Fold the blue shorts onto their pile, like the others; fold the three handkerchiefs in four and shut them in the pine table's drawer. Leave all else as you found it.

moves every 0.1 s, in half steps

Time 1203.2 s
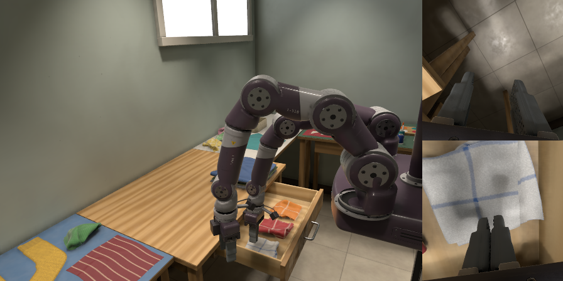C519 R530693487492599489450486414010e562571489 L502655423500600500530500405046e528532417

R533428530505488497500
R538426535505488497506
R538430537505486497500
R539438538505486497505
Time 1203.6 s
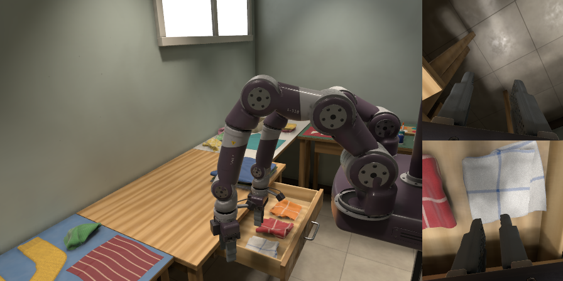C519 R536679493494599492457490410021e566555493 L503655423500600500530500405046e528533417

R540444540504488496500
R538448541504488496505
R540452545504490496500
R543454546504490496505
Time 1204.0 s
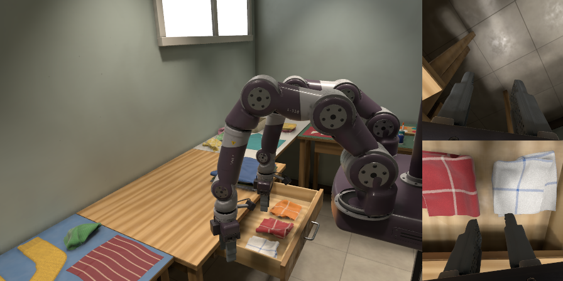C519 R545666503497600495466494406031e572543499 L502655423500600500530500405046e528533417

R545456549507490496500
R544458552507490496504
R543464550504490496500
R538472546503492496500
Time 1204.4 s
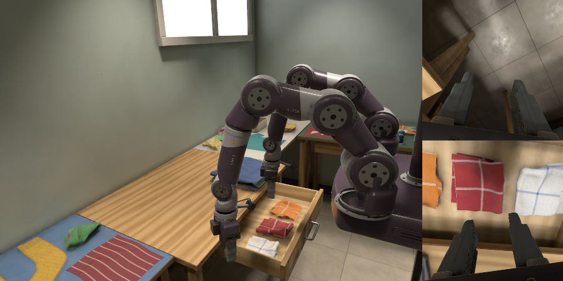C519 R554657513499600498474498404040e579534504 L503655423500600500530500405046e528533417

R529480535504494498500
R521486523504494498500
R513492512
R506496504502500499503
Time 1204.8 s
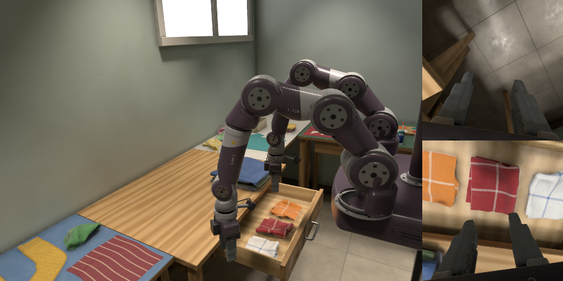C519 R559654519500600500477500403040e582531507 L503655423500600500530500405046e528533417

R503498501
hold
hold
hold
